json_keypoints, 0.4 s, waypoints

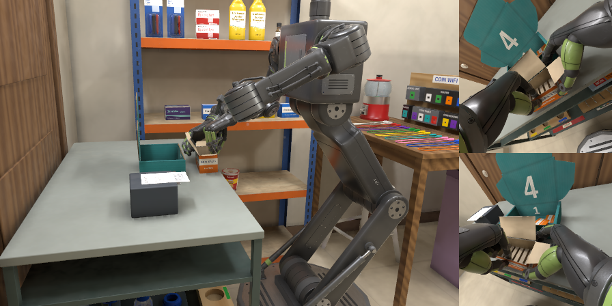R 380 -110 47, -1 78 -62, 100 0 -1, 75, tips 15 2 124, 24 92 126, 7 92 125, -10 41 66, -21 40 59. L 347 -47 55, 7 12 -99, -100 0 -7, 0, tips 16 -41 124, 18 -53 126, 6 -45 63, -10 -43 56, -22 -42 51. Base. Camera 593 1127 372, -24 -94 -26, -97 24 2
{"right": {"points": [381.2, -204.3, 121.2, 332.9, -110.2, 47.2, 427.9, -110.2, 46.3], "thumb": [15.3, 1.8, 124.4], "index": [24.0, 91.7, 125.6], "middle": [6.6, 91.9, 125.3], "ring": [-9.6, 40.7, 66.1], "little": [-21.3, 39.5, 59.1]}, "left": {"points": [339.0, -62.4, 173.4, 337.4, -47.5, 53.9, 357.3, -47.4, 55.3], "thumb": [16.3, -41.5, 123.7], "index": [17.9, -53.2, 125.8], "middle": [6.3, -44.9, 63.1], "ring": [-10.1, -43.3, 55.7], "little": [-22.0, -41.7, 50.8]}, "base": [0.0, 0.0, 0.000]}

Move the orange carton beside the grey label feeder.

{"right": {"points": [382.8, -227.3, 162.4, 333.6, -148.2, 73.0, 428.9, -147.5, 72.0], "thumb": [15.3, 1.9, 124.4], "index": [24.0, 92.1, 125.5], "middle": [6.6, 92.4, 125.3], "ring": [-9.6, 40.7, 66.5], "little": [-21.1, 39.5, 58.8]}, "left": {"points": [346.9, -39.4, 210.4, 345.4, -24.2, 90.9, 365.3, -24.5, 92.3], "thumb": [18.3, -52.5, 119.7], "index": [19.0, -40.5, 120.8], "ring": [-10.3, -43.6, 55.5], "little": [-21.5, -41.8, 51.5]}, "base": [0.1, -0.1, 0.000]}
